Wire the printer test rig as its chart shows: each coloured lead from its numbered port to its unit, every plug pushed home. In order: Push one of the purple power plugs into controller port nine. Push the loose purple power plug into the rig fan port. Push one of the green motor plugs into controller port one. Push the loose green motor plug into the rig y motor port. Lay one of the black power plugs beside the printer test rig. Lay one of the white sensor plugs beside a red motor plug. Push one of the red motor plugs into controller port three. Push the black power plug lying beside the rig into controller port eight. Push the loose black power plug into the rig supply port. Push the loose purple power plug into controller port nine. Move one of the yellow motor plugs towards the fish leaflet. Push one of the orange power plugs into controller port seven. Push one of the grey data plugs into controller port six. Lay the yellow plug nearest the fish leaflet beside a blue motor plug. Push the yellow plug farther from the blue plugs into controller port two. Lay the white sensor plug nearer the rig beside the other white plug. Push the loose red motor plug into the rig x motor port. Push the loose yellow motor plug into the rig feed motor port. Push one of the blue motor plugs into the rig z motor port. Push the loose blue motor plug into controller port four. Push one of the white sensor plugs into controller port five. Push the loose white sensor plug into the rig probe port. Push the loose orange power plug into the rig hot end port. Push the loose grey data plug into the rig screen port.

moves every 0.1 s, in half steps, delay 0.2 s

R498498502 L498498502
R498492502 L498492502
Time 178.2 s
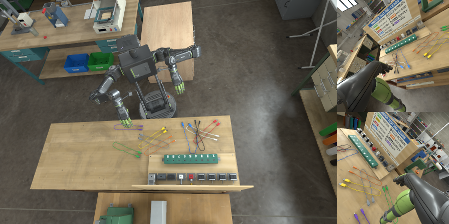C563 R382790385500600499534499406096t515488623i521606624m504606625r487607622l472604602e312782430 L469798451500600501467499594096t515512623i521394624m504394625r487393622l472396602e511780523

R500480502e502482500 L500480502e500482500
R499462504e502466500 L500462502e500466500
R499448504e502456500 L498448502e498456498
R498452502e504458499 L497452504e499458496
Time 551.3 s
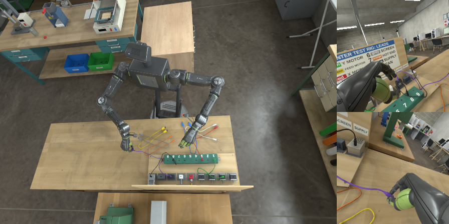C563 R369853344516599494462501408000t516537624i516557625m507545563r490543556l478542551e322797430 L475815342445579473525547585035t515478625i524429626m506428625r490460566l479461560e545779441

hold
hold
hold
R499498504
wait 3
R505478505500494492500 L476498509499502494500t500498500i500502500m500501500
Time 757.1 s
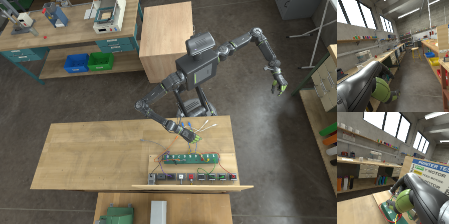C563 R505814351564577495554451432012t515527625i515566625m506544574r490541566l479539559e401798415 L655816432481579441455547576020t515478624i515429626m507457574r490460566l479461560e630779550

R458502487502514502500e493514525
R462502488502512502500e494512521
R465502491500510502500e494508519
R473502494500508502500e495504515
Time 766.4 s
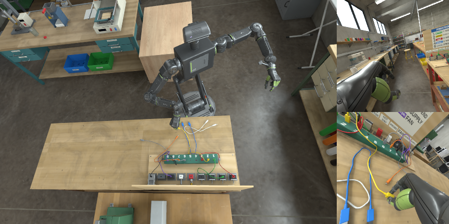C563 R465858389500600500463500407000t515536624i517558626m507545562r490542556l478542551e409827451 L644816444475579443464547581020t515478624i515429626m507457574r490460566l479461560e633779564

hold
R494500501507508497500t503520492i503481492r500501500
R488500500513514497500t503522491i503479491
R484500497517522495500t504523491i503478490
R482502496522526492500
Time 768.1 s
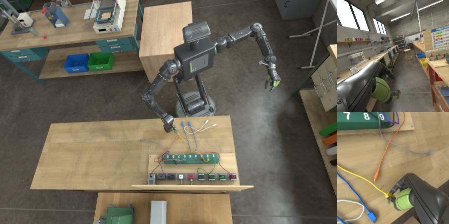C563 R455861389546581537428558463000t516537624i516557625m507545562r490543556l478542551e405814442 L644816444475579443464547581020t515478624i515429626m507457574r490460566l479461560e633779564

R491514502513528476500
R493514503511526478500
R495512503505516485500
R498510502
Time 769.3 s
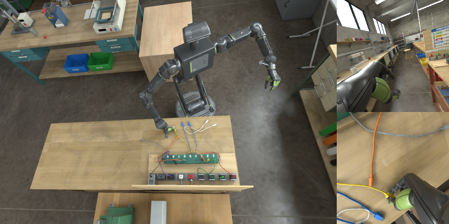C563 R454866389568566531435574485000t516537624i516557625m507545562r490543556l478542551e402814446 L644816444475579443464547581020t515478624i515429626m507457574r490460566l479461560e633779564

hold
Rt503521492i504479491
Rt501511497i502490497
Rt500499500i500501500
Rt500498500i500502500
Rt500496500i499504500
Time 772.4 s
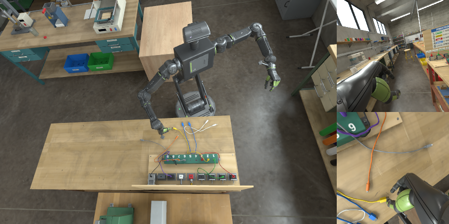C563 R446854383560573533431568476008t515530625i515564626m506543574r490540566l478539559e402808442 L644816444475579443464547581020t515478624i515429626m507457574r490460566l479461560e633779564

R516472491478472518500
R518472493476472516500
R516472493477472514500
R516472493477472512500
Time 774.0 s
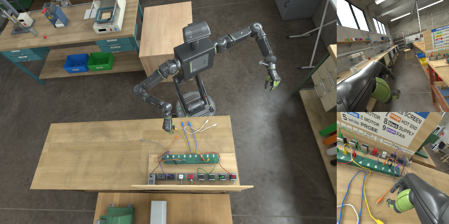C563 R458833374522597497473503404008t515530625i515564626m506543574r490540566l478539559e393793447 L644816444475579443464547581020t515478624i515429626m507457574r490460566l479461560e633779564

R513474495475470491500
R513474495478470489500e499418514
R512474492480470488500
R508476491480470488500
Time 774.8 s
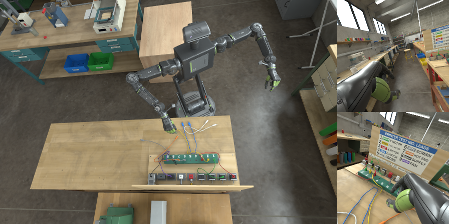C563 R465823370541589480516471405008t515530625i515564626m506543574r490540566l478539559e390763454 L644816444475579443464547581020t515478624i515429626m507457574r490460566l479461560e633779564

R510476490485472485500
R510476490488478487500
R510482492493486492500
R505490497
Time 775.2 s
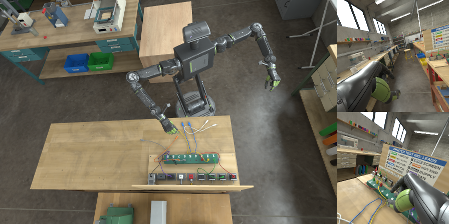C563 R467818367554581479532457415008t515530625i515564626m506543574r490540566l478539559e391759452 L644816444475579443464547581020t515478624i515429626m507457574r490460566l479461560e633779564

hold
hold
hold
B500500498
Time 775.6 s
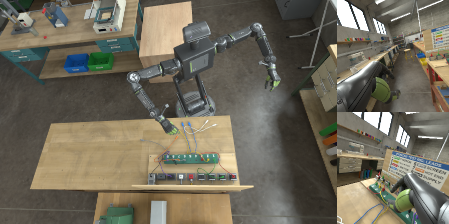C563 R469815366558579480535454419008t515530625i515564626m506543574r490540566l478539559e393757450 L644816444475579443464547581020t515478624i515429626m507457574r490460566l479461560e633779564

B501500491
B503499481
B505499472
B507498463
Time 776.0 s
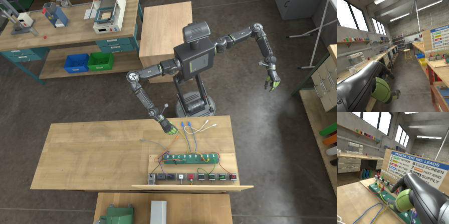C563 R465815367558579479533454418008t515530625i515564626m506543574r490540566l478539559e391758453 L642816440473578444466547582020t515478624i515429626m507457574r490460566l479461560e634779560

B508498455
B509497447
B510497440
B511497434
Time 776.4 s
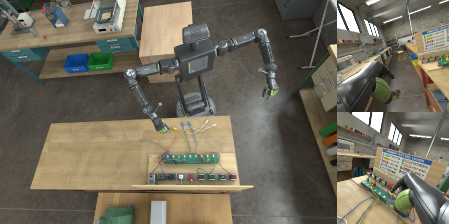C563 R446815370554579471522454414008t515530625i515564626m506543574r490540566l478539559e384758465 L631816419466579448477547585020t515478624i515429626m507457574r490460566l479461560e639779539

B512497429
B513496425
B513496421
B513496419
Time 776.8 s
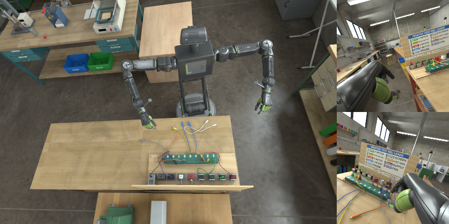C563 R421815379548579462506454412008t515530625i515564626m506543574r490540566l478539559e378758480 L612816394457579455493547588020t515478624i515429626m507457574r490460566l479461560e641779515

B514495418
B514495418
B514496419
B513496421
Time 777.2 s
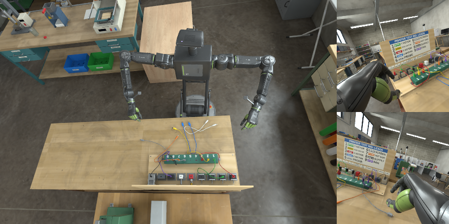C563 R390815397538579452485454413008t515530625i515564626m506543574r490540566l478539559e373758506 L579816366448579467514547587020t515478624i515429626m507457574r490460566l479461560e637779477

B513496424
B512496428
B511497434
B510497440
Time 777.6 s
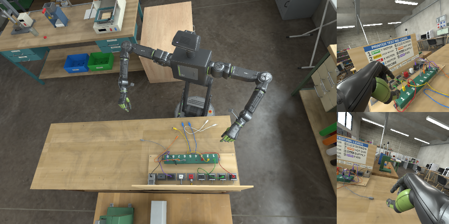C563 R363815425524579443463454420008t515530625i515564626m506543574r490540566l478539559e375758538 L537816346441579481536547581020t515478624i515429626m507457574r490460566l479461560e620779434

B509498447
B508498454
B506498463
B505498472
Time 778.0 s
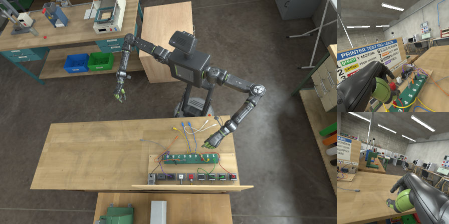C563 R350815446515579440450454427008t515530625i515564626m506543574r490540566l478539559e381758555 L509816339439579491549547574020t515478624i515429626m507457574r490460566l479461560e605779412

B503499481
B502500490
hold
hold
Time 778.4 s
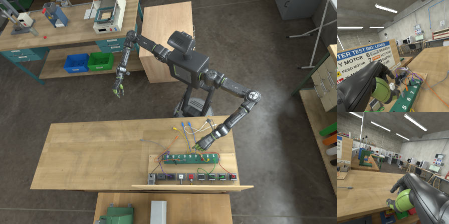C563 R346816454511579439446454430008t515530625i515564626m506543574r490540566l478539559e383758561 L498816338438579495554547570020t515478624i515429626m507457574r490460566l479461560e598779405

hold
hold
hold
hold
Re499490494
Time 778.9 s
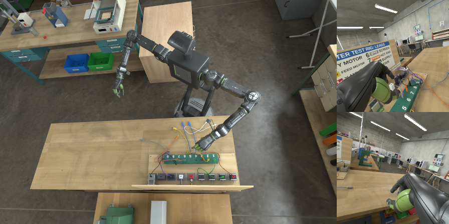C563 R346815454511579439446454430008t515530625i515564626m506543574r490540566l478539559e383758561 L498816337438579495554547570020t515478624i515429626m507457574r490460566l479461560e598779405

Re500480490
Re499476485
Re499474484
Re499470477
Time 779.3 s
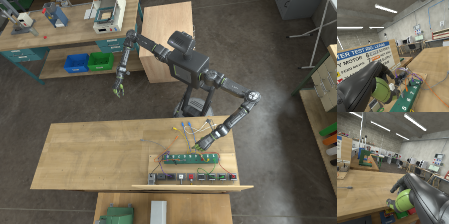C563 R346816454511579440446454430008t515530625i515564626m506543574r490540566l478539559e383756560 L498816337438579495554547570020t515478624i515429626m507457574r490460566l479461560e598779405

R511502494502500500500t500496500i500504500
R530506486504500501500
R552514474508500500500
R571520464512500500500
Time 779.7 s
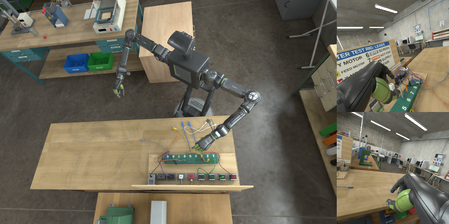C563 R349817452511580441446455429013t515527625i516566626m506543574r490540566l478539559e383753558 L498816337438579495554547570020t515478624i515429626m507457574r490460566l479461560e598779405

R582524458514498501500
R587524455514498503500e498692489
R587526455516498503500
R588526449516498503500
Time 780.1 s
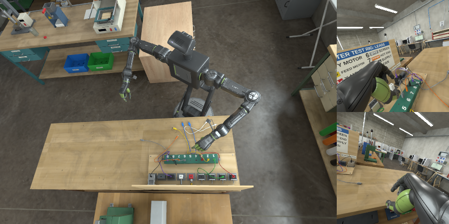C563 R363821445511585448447461425014t515526625i516568626m506543574r490540566l478539559e382779564 L498816338438579495554547570020t515478624i515429626m507457574r490460566l479461560e598779405

R588528451516498503500
R589528453514498503500
R589526453514498503500
R587526453514498503500
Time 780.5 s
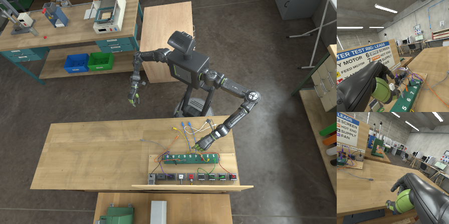C563 R384828433509591459449469420014t515526625i516568626m506543574r490540566l478539559e382813546 L498816337438579495554547570020t515478624i515429626m507457574r490460566l479461560e598779405

R587526453516498503500
R589528455516496503500
R589528455514496503500
R587528455514496503500
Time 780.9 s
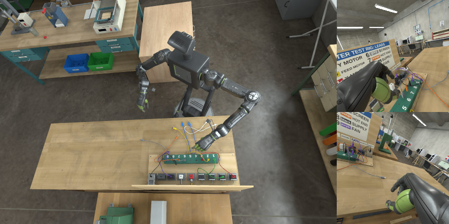C563 R403834423508595469451477416014t515526625i516568626m506543574r490540566l478539559e385827524 L498816337438579495553547570020t515478624i515429626m507457574r490460566l479461560e598779405

R587526453514496503500
R587526453514496503500
R587528453514496503500e546514405
R587528455513496505500e549508410
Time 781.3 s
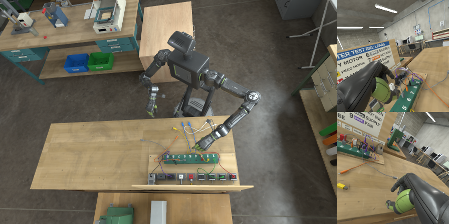C563 R422841412506598480454485412014t515526625i516568626m506543574r490540566l478539559e394834502 L499816337438579495553547570020t515478624i515429626m507457574r490460566l479461560e598779405

R587526455513496505500e557504414
R587526455513496505500e562502419
R587530455513494505500e565498424
R587534455511494504500e565496432
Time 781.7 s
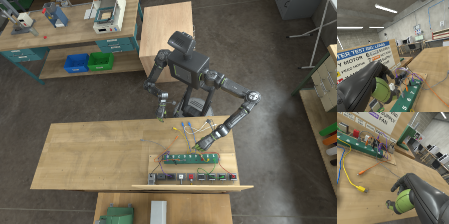C563 R441847402503599490457493410014t515526625i516568626m506543574r490540566l478539559e406835483 L499816337438579495553547570020t515478624i515429626m507457574r490460566l479461560e598779405

R569538463509496504500
R541544480508496502500
R515538495506498501500
hold
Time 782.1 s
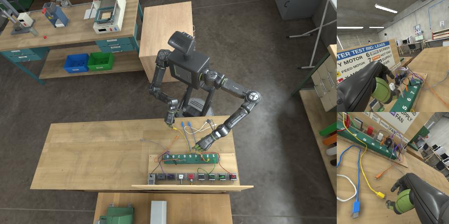C563 R456856394500600499460499408014t515526625i516568626m506543574r490540566l478539559e417835473 L499816337438578495553547571020t515478624i515429626m507457574r490460566l479461560e598779405

R500502502
hold
R502498502
R498506498t501505499i500496499
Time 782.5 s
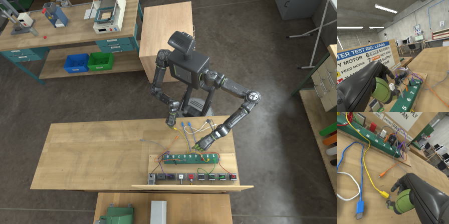C563 R456859394500600500460500408014t515526625i516568626m506543574r490540566l478539559e418835473 L498816337438579495554547570020t515478624i515429626m507457574r490460566l479461560e598779405

R494522489500498500500t501511498i501491498m500500498r500500498l501500499
R493532486t500505499i500496499m500500499r500500499l501500500
R495534493t500508498i500493498m500500498r500500498l500500499
R498528500t500496501i499503501m500500501r500500501l500500501
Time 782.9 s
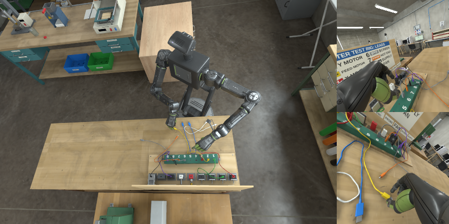C563 R455863392500600500461500408004t516534623i516561624m506543573r490540565l479539559e419836474 L499816337438579495553547570020t515478624i515429626m507457574r490460566l479461560e598779405

R500522502t500495501
R499516504t500494502
R500504502
Rt500499500
